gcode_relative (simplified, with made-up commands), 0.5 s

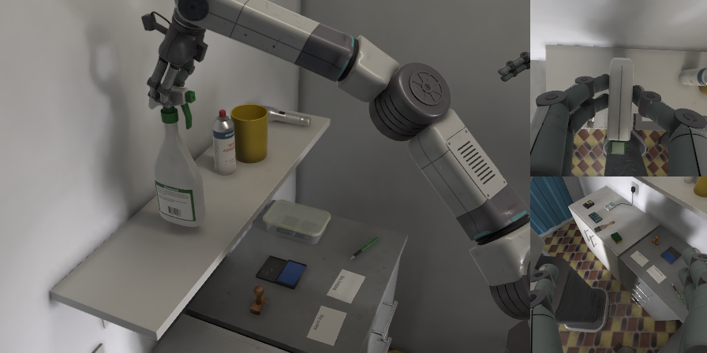R 430 -69 255, -10 80 -60, 99 12 -1, 126, tips 0 -75 146, 12 74 147, -12 74 147. L 516 710 320, 28 27 -92, 70 -71 0, 16, tips 0 19 145, 12 -14 146, -12 -14 146. Camera -444 863 753, 79 -28 -54, -34 -94 -1

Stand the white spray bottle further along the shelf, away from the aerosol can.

T1 G91 G1 X0.4 Y-0.1 Z-0.1
T2 G91 G1 X-54.3 Y45.4 Z3.7 A0.0 B0.0 C0.0 S0.6
